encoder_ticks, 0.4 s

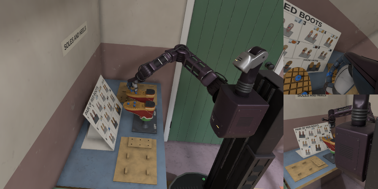R joints 125 57 -130 104 68 -77 96, 527 -336 1002, 0 0 -100, 67 -74 0, 3, tips 15 27 90, 15 48 92, 6 38 53, -9 36 47, -18 35 43. Torso joints 629. Base. Camera 585 691 1676, -10 -82 -56, -100 8 6
3470,2695,563,3230,2817,1176,3135,3,15,27,90,15,48,92,6,38,53,-9,36,47,-18,35,43,629,0,0,2048

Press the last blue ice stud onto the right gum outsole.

3412,2739,553,3125,2786,1185,3149,0,16,34,87,17,42,88,6,38,53,-9,36,47,-18,34,43,629,0,0,2048
